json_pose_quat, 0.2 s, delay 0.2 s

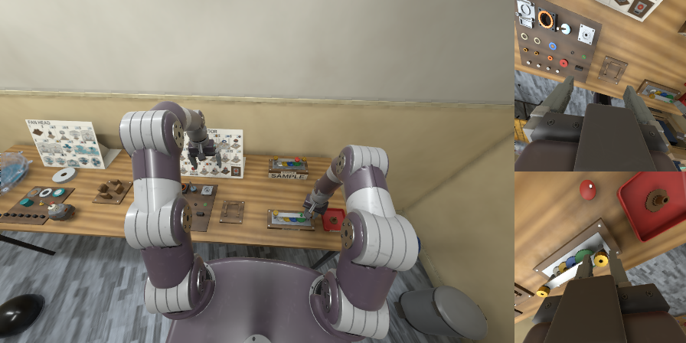R 420 -215 91, 1 0 -100, -38 -93 -1, 33. L 503 268 306, 0 0 -100, 18 -98 0, 94. Base. Camera 20 7 861, 64 6 -77, 9 -100 0
{"right": {"position": [0.420, -0.215, 0.091], "rotation": [0.002, -0.982, 0.191, -0.005], "gripper": 0.033}, "left": {"position": [0.503, 0.268, 0.306], "rotation": [0.000, 0.996, 0.088, -0.002], "gripper": 0.094}, "base": [0.000, 0.000, 0.000]}

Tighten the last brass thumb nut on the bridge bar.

{"right": {"position": [0.419, -0.215, 0.091], "rotation": [-0.003, -0.958, -0.285, -0.003]}}
